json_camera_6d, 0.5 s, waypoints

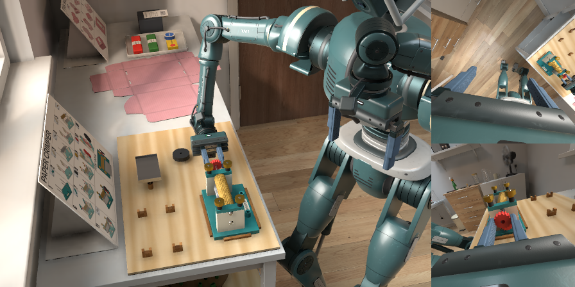R -1 61 1597, 19 63 -75, -98 14 -13, 32. L 262 7 978, 4 81 58, -66 -42 63, 110. Base. Camera 1065, -4 -81 -58
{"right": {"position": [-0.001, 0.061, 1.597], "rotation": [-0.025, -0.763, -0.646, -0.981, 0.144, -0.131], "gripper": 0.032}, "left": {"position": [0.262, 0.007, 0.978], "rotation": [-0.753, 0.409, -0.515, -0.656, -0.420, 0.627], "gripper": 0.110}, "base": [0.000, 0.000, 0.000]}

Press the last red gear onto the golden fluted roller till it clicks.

{"right": {"position": [0.002, 0.069, 1.586], "rotation": [-0.026, -0.762, -0.647, -0.981, 0.144, -0.130], "gripper": 0.021}, "left": {"position": [0.262, 0.007, 0.978], "rotation": [-0.753, 0.408, -0.515, -0.656, -0.420, 0.627], "gripper": 0.110}, "base": [0.000, 0.000, 0.000]}
